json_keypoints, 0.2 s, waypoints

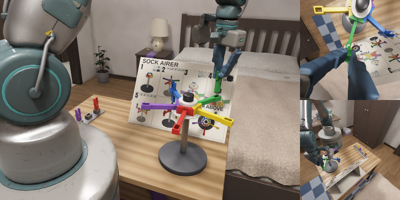R 566 -128 291, -1 1 -100, 28 96 1, 9. Camera -121 -410 543, 69 58 -44, 65 -76 1
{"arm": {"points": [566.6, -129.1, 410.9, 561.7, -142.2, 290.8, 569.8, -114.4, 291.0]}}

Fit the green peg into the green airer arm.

{"arm": {"points": [565.4, -131.4, 408.3, 562.3, -139.0, 288.1, 567.9, -119.8, 288.4]}}
